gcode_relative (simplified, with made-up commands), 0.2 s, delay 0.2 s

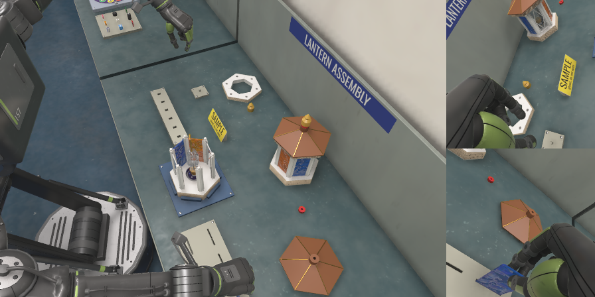R 598 -424 880, 6 2 -100, 95 31 7, 0, tips 15 39 125, 24 54 126, 7 54 126, -10 40 66, -21 39 59. L 500 339 1012, 0 0 -100, -87 50 0, 12, tips 15 -27 125, 15 -66 125, 6 -43 74, -10 -40 66, -22 -39 59. Base. Camera 547 -664 1731, 6 60 -80, 100 -10 0

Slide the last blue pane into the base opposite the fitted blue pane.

T1 G91 G1 X0.9 Y4.4 Z26.0 A0.0 B-0.1 C-2.9 S0.0
T1 M100 (thumb) -0.1 1.8 -0.7
T1 M100 (index) -0.5 -1.5 -1.6
T1 M100 (middle) 0.4 -1.9 -0.7
T1 M100 (ring) 0.0 0.0 -1.6
T1 M100 (little) 0.8 0.1 -1.3
T2 G91 G1 X0.0 Y0.0 Z0.0 A0.0 B0.0 C0.0 S12.0
